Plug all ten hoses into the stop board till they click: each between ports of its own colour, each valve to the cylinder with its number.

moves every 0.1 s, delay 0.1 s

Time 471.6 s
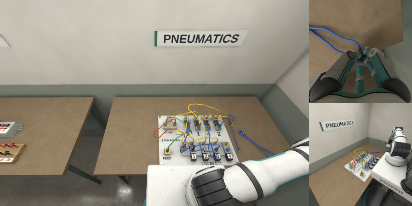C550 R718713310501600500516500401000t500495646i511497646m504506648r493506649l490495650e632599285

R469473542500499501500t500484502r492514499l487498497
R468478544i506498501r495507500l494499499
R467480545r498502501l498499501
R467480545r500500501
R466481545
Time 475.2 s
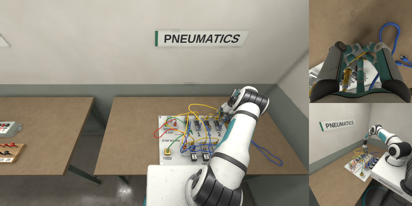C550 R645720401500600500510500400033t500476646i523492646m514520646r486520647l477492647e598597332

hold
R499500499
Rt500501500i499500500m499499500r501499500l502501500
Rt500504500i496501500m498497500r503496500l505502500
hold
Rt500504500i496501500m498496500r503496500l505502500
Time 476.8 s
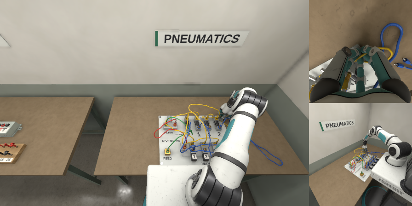C550 R645722401500600501510501400011t500489647i515494649m510512649r492511649l488496650e599599332

Rt500506500l503501496
Rt500507499i497503498
Rt500508499
Rt500508499i495503498m497495498r504495498l507502497
Rt500509494i488505493m493488493r508489493l514504492
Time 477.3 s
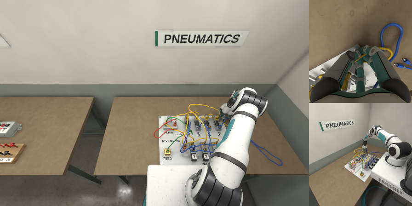C550 R645722401500600501510501400007t500494649i513494648m507512648r492511648l488497649e599599332

Rt500514490i480508488m488481488r513482488l522506487
Rt500518487i474510483m485477483r516478483l529509483
Rt500517488
Ri477509485
R502497499t500516489
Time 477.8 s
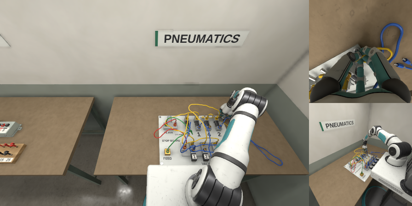C550 R645722401500600501510501400000t500497647i510495647m505509647r494508647l490497649e599599332

R505495499
R511492499
R517489500502500500500
R521487500504500499500
R523488500506500499500
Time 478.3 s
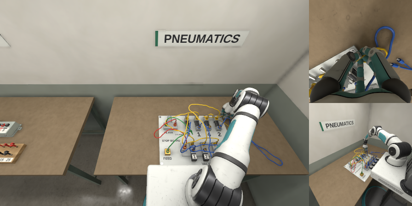C551 R650719401500600502510502400000t500497647i510495647m505509647r494508647l490497650e601600331

R523490500507500499500
R524492500508500498500
R524493501509500498500
R525495500509501499500
R526495501509500498500
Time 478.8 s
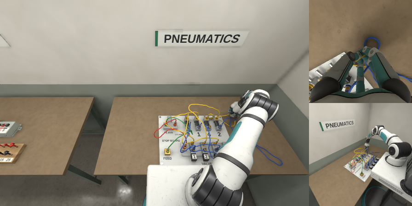C550 R663715402502599515510515402000t500497647i510495647m505509647r494508647l490497650e606599327

R527495501509500498500
R525496500508500499500
R523497500506500499500
R518497501504500499500
R511498501503500499500
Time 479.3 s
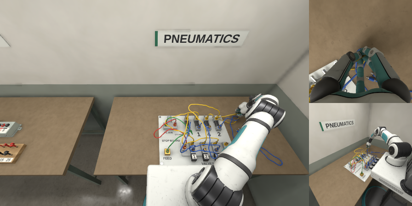C550 R677713404504596529510529405000t500497647i510496647m505509647r494508647l490497650e612603323

R505498500
hold
R500498499
hold
hold
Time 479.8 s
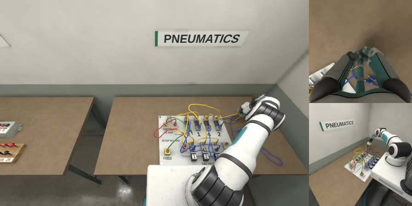C550 R681713404505595532510531405000t500497647i510496647m505509647r494508647l490497650e613606322

R496499502500502500500
R492499506499505501500
R488499509498510502500
R485501511497515503500
R483505509497517503500
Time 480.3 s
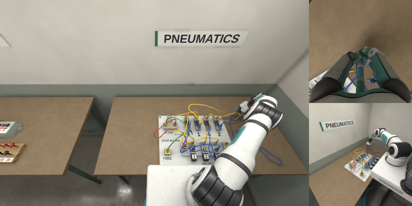C550 R678713407506595530501530405000t500497647i510496647m505509647r494508647l490497650e611606324

R482508506497517503500
R480511504498514502500
R479514502499509501500
R479514500499505501500
R481513499
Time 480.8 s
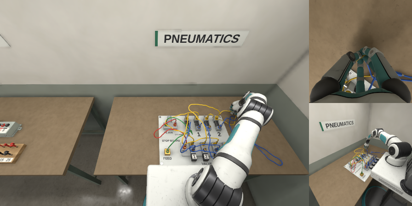C550 R668719410508597524474525407000t500497647i510496647m505509647r494507647l490497650e606607328

R486509500
R491506499
R495502499
hold
hold
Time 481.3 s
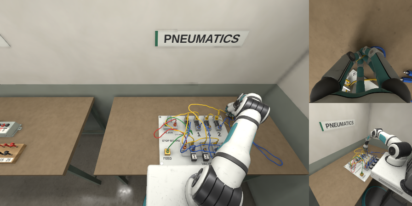C550 R662724411508597523472524407000t500497646i510496647m505509647r494507647l490497650e604607330

R500497502501499499500
R503496506502498499500
R505494511505496499500
R508492514507495498500
R509491516509494496500
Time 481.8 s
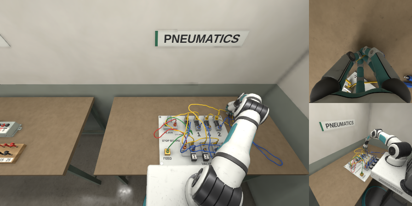C550 R664723415509596528476529407000t500497646i510496647m505509647r494507647l490497650e605608329

R510491517510493496500
R510491517509492496500
R510491517509493496500
R508492516507495497500
R507493514505497498500
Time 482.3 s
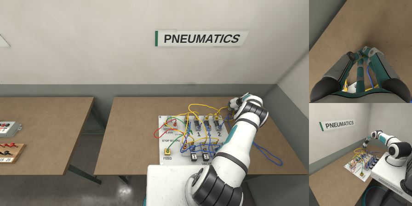C550 R670718425510589544491545411000t500497647i510496647m505509647r494507647l490497650e606612329

R505494510
R503496505
R501497502
hold
hold
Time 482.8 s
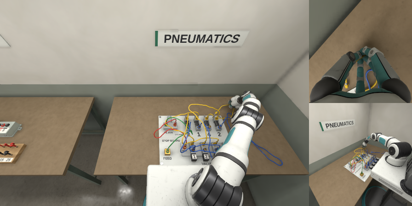C550 R672717429510588547493548413000t500497647i510496647m505509647r494507647l490497650e606619328

hold
R498493499
R496487499
R492479499498503502500
R488476498496506504500
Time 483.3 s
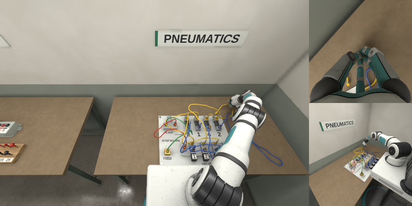C550 R671713429510588547492548412000t500497646i510496647m505509647r494507647l490497650e606616329

R481479496495509506500
R474487493494510507500
R471494492493511507500
R470500492493511507500
R471506492494511507500
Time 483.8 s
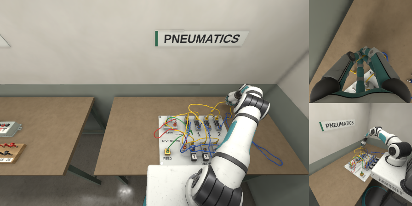C550 R658707426507594534468534412000t500497647i510495647m505509647r494507646l490497650e601600331

R473511492494509505500
R480518494496506503500
R487524496498503502500
R493527496
R498524498
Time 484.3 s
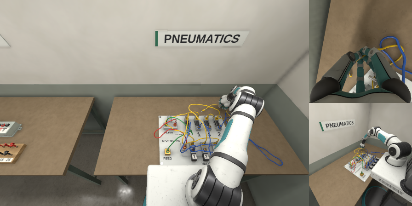C550 R649717424504596527457527414000t500497646i510495647m505509647r494507647l490497650e598602333

R499518499
R499512499
hold
R499500498
hold
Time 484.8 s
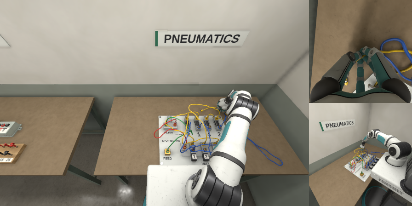C551 R648724424504596528457527414000t500497646i510495647m505509647r494507647l490497650e598609334

hold
hold
hold
Rt500509493i483507488m491485489r510487489l521506486
Rt500494498i498502495m500498496r501499496l504501493
Rt500480501i510498499m508509499r493510499l489496496
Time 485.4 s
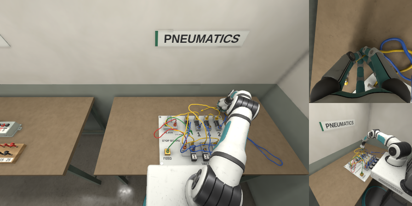C550 R648724423504596528457527414000t500497646i510495647m505509647r494507646l490497650e598609334

Rt500479501i513498500m510512501r491513501l486496497
Rt500481503i513499501m510513502r491514502l488496499
Rt500492500i510499501m505506501l493498501
Rt500498500i503499501r498503501
Rr500499500
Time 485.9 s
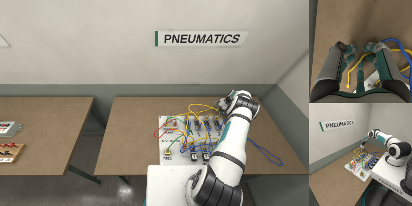C550 R648724423504596528457527414034t500475647i524493646m515520647r485521646l477493646e598609334

R499492498i498500500m499499500
R499484496500499500500
R496474494499493498500r501499500
R492468492497484496500
R489470494495473495500
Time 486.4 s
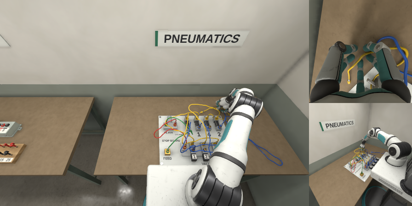C551 R647718422504596527462527412033t500475647i524492647m514520646r485520647l477493647e598602333

R487478496494465494500
R485485499494461494500
R484488500494460495500
R484491500494460496500
R485492499495460496500
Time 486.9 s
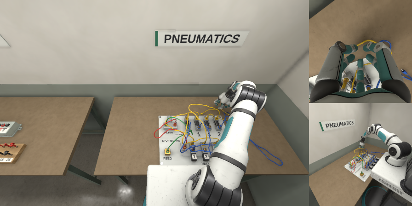C550 R640707421500598518526518405033t500475647i523492647m514519646r486520647l477493647e595594334

R484494500496460497500
R484494501496460498500
R484496500496460499500
R483497501497459500500
R482499501498459501500
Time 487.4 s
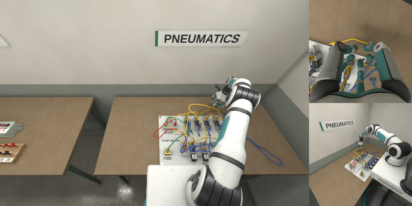C551 R632704421495600508586508450033t500475647i523492647m514519646r486520647l477493647e591595336

R482501501498460501500
R481502501498462502500
R480503502498464503500
R483503501499472502500
R487502501500481502500
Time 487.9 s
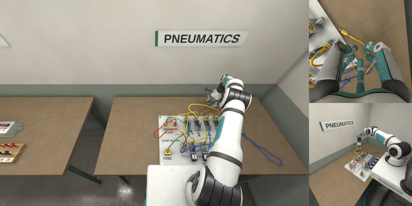C551 R622705422490599497597511522033t500475647i523492647m514519646r486520647l477493647e588601339

R492501500500490501500
R497500499
hold
hold
hold
hold
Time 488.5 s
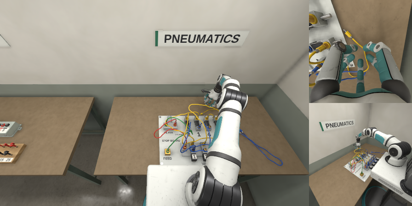C551 R618706422489599495591512539033t500475647i523492647m514519646r486520647l477493647e586603340

hold
R500499498
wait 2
R495502496500501499500
R490507492501503498500
R484511488502505496500
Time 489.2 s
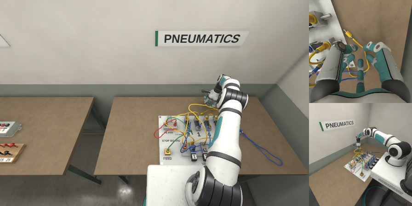C551 R617707421489599495592512538033t500475647i523492647m514519646r486520647l477493647e586601340

R481513486502507495500
R479515486502509495500
R480517487502509495500
R483520488501506496500
R487521491501503498500
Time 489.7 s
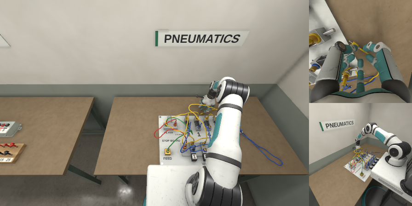C550 R608715415498600500597502526033t500475647i523492647m514519646r486520647l477493647e580590340

R494518495
R498513497
R500507498500500500500
R500503500
R497501504
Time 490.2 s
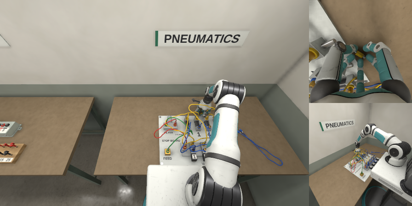C551 R605724413500600500597500523033t500475647i523492647m514519646r486520647l477493647e579593341

R494499508
R494499510
R494499510
R494499509
R494499509
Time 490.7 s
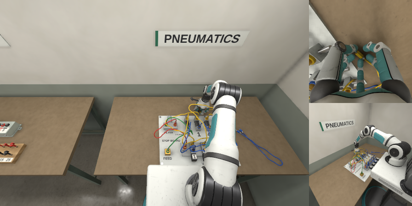C551 R602725417500600500597500523033t500475647i523492647m514519646r486520647l477493647e577597343

R493499510
R494498509
R497496503
R501493498
R502486497
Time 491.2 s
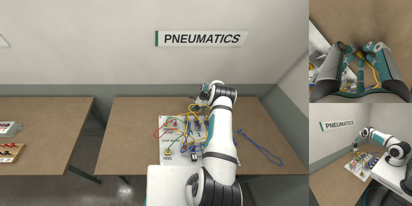C551 R599724422500600500597500523033t500475647i523492647m514519646r486520647l477493647e576600344

R501481497
R501486498
hold
hold
hold
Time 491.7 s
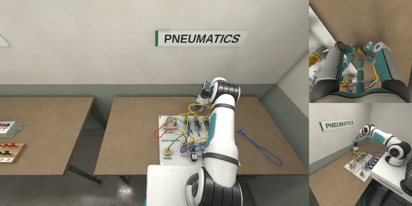C550 R600719421500600500597500523033t500475647i523492647m514519646r486520647l477493647e576595343

R500488499
R502478499499497501500
R510474497498487504500
R519476495497478507500
R522482495497480507500
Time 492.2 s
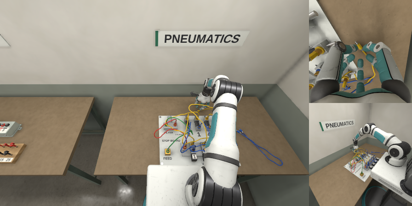C551 R602711421497600499595503531033t500475647i523492647m514519646r486520647l477493647e577591341

R518491495498487505500
R509496497499494503500
R503499498499498501500
hold
R499499499
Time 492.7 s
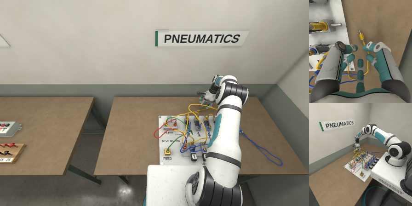C551 R609707419490599494585512551033t500475647i523492647m514519646r486520647l477493647e582594340

hold
hold
hold
R496505500500504500500
R491513500500508500500
R488520500501512500500
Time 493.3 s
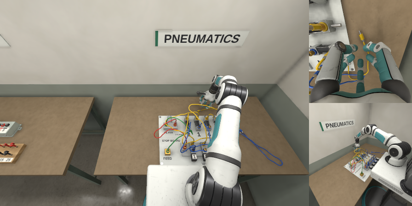C550 R608707419490599494586512549033t500475647i523492647m514519646r486520647l477493647e582595341

R486524500501516500500
R488526499500514500500
R491526499500508500500
R495521499
R499513499501501500500
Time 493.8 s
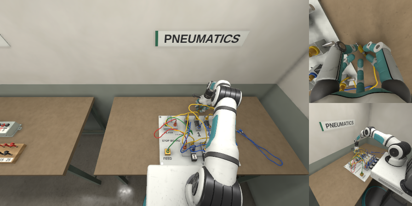C551 R602721420488599496595512528033t500475647i523492647m514519646r486520647l477493647e580601343

R500508499
R500505499
R500503499
R500502499t500501500
hold
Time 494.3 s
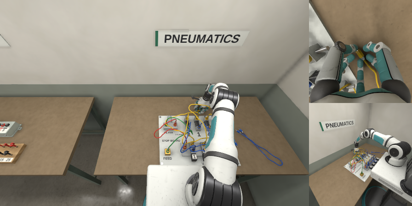C550 R602726420488599497595512528033t500475647i523492647m514519646r486519646l477493647e580605343

hold
Rt500503500i498501500m499499501r501500501l502500500
Rt500506500i495502500m497497501r503497501l505501500
Rm497497500r503497500
Rt500506500i495502500m497496500r504496500l505502500
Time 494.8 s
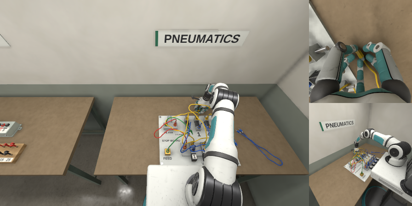C550 R602726420489599497595512528030t500477647i522493647m513518647r486518647l478493647e580605343

Rt500507499i495502500m497495500r501500500l505502500
R499502498t500507499i495502500m497496500l505502500
Rt500508499i494502500m500500499l506502500
Rt500503498i494502499l506502499
Ri494502499l501500499
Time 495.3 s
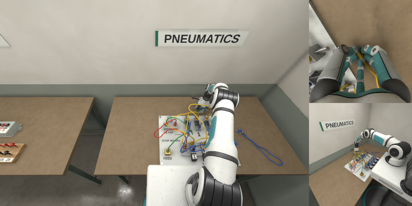C550 R602726420489599497595512528023t500481649i515496647m510515647r488517647l485495647e580605343

Ri494502500
Rt500508497i495501497m497495498r503496498l506502497
Rt500511496i491502494m494492496r506492496l511503495
R500502498t500514494i488504491m492489494r508489493l515505492
R500500498i488503492r508488493l514504492
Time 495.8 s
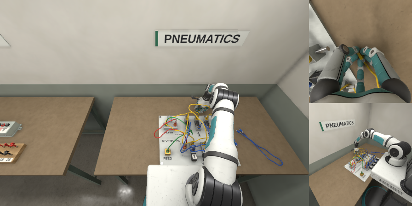C550 R601726420488599497595512528022t500482648i511497647m511514646r488517647l487497647e580605343

R501497499m493492495l514503493
R501494499i489502494m493494495l514502493
R500491499
R500490499i489501494m491494495r510491494l514500493
R500491498
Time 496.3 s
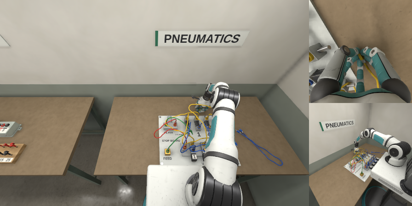C551 R601724420488599497595512528017t500486647i511498646m511512646r488515646l487498647e580603343

hold
hold
hold
Rt500509495i489500494m490495494r511491493l514499492
Rt500512494i484501491m488492492r513488490l518501489
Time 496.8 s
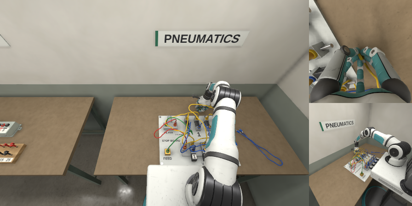C551 R601722420488599497595512528017t500486647i511498646m510512646r488515646l487498647e580601343

R500497499t500520488i474505481m481482483r520479481l529504479
R500496499t500527481i466508470m476475473r524472471l537506468
R500495499t500527480i466508470r524473471
R499494499r524474472
R499491499t500526481
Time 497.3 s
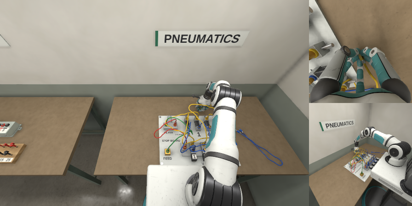C551 R602721420488599497595512528014t500487646i510498645m509511645r489513645l489498645e580601342

R500488499i466507471r525475473
R500485499t500521484i469506474m476477474l534506471
R500484499m476478475r525479475l533506472
R500485500r525480475
R500488499
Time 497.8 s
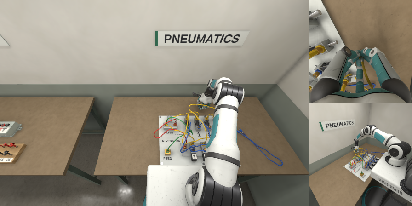C551 R601714420488599497595512528008t500493643i509499644m509511644r489510644l491497644e580596342

Ri469505474r526480475
R500497499m476478474
Rr526481475
Rr527481475l533505472
Ri468504474
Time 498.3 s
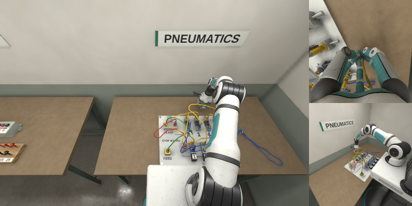C551 R601712420488599497595512528008t500493643i509499644m509511644r489511644l491497644e579594341

Rl531509473
hold
R501498499t500517487i470502477m477479476r527484477l530507475
R506493498t500514490i474500482m479482481r525487481l527505479
R514486496t500512492i477499485m481485484r524490484l525504482
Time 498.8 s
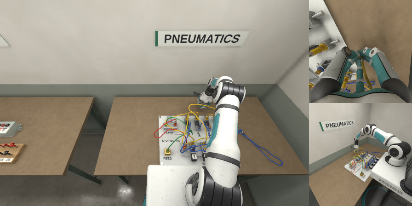C551 R602711420488599497595512528008t500493643i509498644m509511644r490511644l491497645e579594341

R525476493t500511493i478498487m482487486r523491486l522508484
R533468491t500510493i480498487m482488486r522492487l521507485
R538466488t500510493i481498488m482490487r520493488l520507486
R540468485t500509494i481506486m482490488r517490488l519503487
R541472481i482506487m481491488r515489489
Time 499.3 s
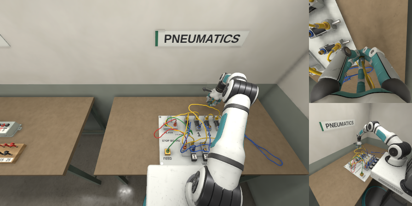C551 R618697415488599497595512528011t500492643i509497645m511510645r494516645l490498645e585587337

R542476477500498500500t500508495i482505488m482492489r513488490l519502488
R542480473502490500500t500504498i488503493m485497494r508491494l514501492
R541483471504482500500m486497494r508491494
R538487469506475501500m485496493r510490492l515501491
R536489469507471500500t500506496i486503491m491489492r507486491l515504490
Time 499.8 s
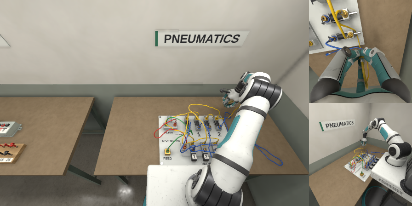C550 R641686402488599499588511546012t500492644i509498645m510512645r491516646l490497646e595580328

R530491469507470499500t500508495i484504489m490487490r509484489l517505488
R523493468507470500500i483504489m489486490l518506488
R515495465508470499500
R507497463508469498500t500508495
R498498463507469498500m489488490
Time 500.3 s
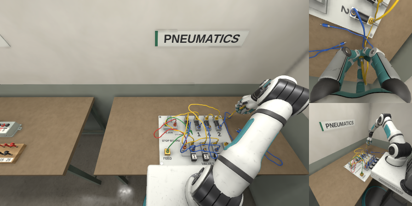C550 R655683384486599507548500588010t500492644i509498645m510511645r490514645l490497646e602571317

R491501464507470498500
R486503466508470497500
R483503466508470497500
R481504466508470497500
R479506464508470496500
